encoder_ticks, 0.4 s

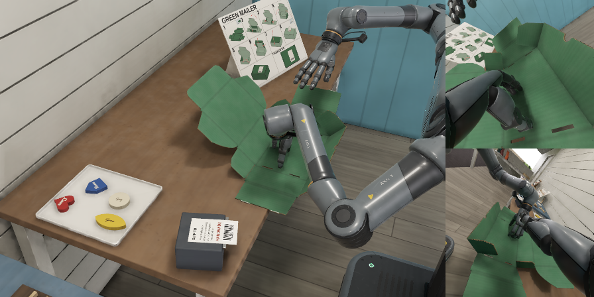R joints 25 87 -14 130 119 -58 -32, 453 -173 943, 3 15 -99, 24 96 16, 27, tips 58 103 74, 33 140 100, 6 153 101, -22 144 97. L joints 34 46 -38 117 73 -72 -23, 495 52 799, 1 0 -100, -16 99 0, 66, tips 17 -6 124, 27 -88 125, 6 -90 124, -17 -91 121. Torso joints 544. Base. Camera 220 1181 1682, 31 -74 -60, -92 -39 1
2337,3043,1887,3525,3405,1388,1679,27,58,103,74,33,140,100,6,153,101,-22,144,97,2431,2566,1611,3380,2881,1234,1786,66,17,-6,124,27,-88,125,6,-90,124,-17,-91,121,544,0,0,2048

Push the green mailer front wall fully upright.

2471,3006,1804,3546,3311,1330,1827,26,58,103,74,34,143,97,6,152,101,-22,144,97,2427,2564,1601,3372,2875,1236,1781,71,17,-3,124,27,-89,125,6,-91,124,-17,-91,121,543,0,0,2048
